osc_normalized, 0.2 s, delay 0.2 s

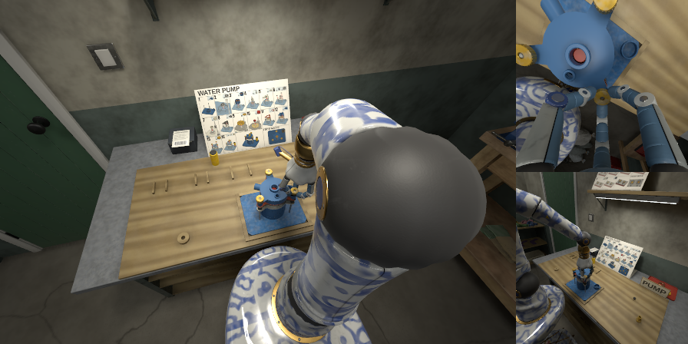R 342 -79 168, 5 2 -100, 1 -100 -2, 19, tips 0 -18 146, 16 9 147, -14 8 146. Base. Camera 14 131 704, 62 -17 -77, -26 -97 0

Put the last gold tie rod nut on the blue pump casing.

[0.001, 0.005, 0.000, 0.006, -0.002, -0.674, 0.94, 0.000, 0.000, 0.000, 0.000, 0.000, 0.000, 0.000, 0.000, 0.000, 0.000, 0.000, 0.000]
